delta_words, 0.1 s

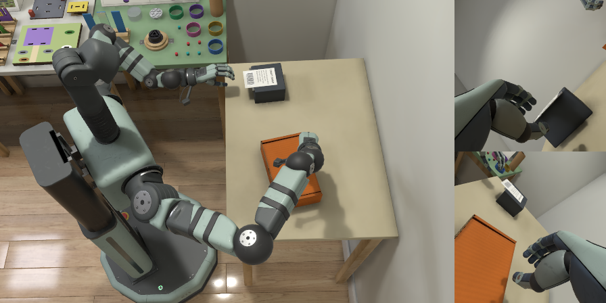R 164 1188 623, 2 100 9, 15 -9 98, 26, tips 12 20 105, 17 59 105, 3 59 105, -11 59 102. L -66 1270 958, 81 59 7, -58 81 -5, 32, tips 13 -17 104, 17 -62 105, 3 -62 106, -11 -62 102. Base. Camera 2155, -5 88 47, 100 5 0

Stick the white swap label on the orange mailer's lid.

R right 0 open 1t500500500i500500500m500501500r500500500 L right 33 down 7 away 3 open 1t500500500i500500500m500501499r500500500 B500500500
